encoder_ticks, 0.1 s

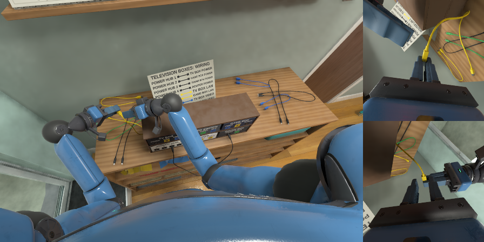R joints -29 14 119 34 -82 7, 485 147 246, 31 80 -51, -65 57 50, 29. L joints 22 5 129 51 -93 20, 523 209 235, 66 -57 -49, 0 65 -76, 10. Torso joints 627. Base. Camera 98 -12 758, 52 -9 -85, -17 -99 0
1721,2211,3402,2434,1111,2131,29,2302,2100,3518,2633,985,2280,10,627,0,0,2048

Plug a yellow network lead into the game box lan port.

1708,2215,3379,2426,1131,2128,29,2302,2101,3517,2632,985,2280,0,627,0,0,2048
